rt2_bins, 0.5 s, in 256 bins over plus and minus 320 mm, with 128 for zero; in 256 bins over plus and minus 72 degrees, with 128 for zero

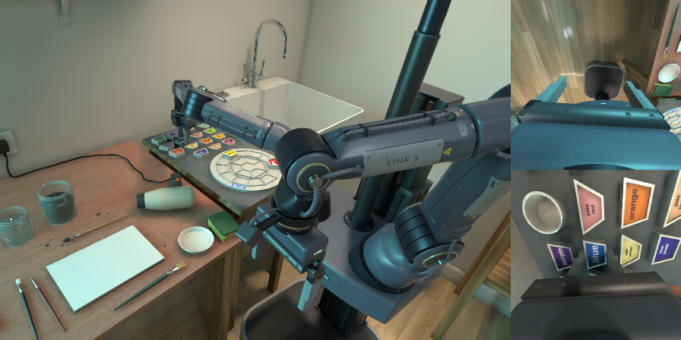R 150 -777 20, 1 -1 -100, -16 99 -1, 38. L 427 126 278, 0 0 -100, 0 -100 0, 110. Base. Camera 715 363 720, -55 -63 -55, -79 60 10

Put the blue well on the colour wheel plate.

0 127 139 144 128 128 145 179 128 128 128 128 128 128 0 128 128 128
